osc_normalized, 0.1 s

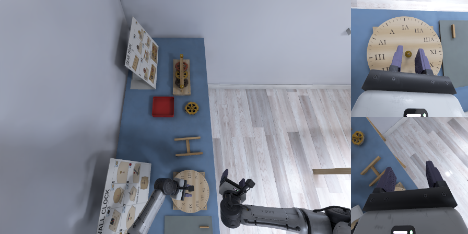R 205 -267 234, 66 -38 -64, -50 -87 0, 71. L 141 -71 83, -16 -72 -67, -98 22 0, 31. Base. Head 0 69. Camera 216 0 984, 36 0 -93, 0 -100 0

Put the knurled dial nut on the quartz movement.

[0.000, 0.000, 0.000, 0.000, 0.000, 0.000, -0.51, 0.025, 0.098, 0.064, 0.131, -0.014, 0.068, 0.18, 0.000, 0.000, 0.000, 0.000, 0.000]
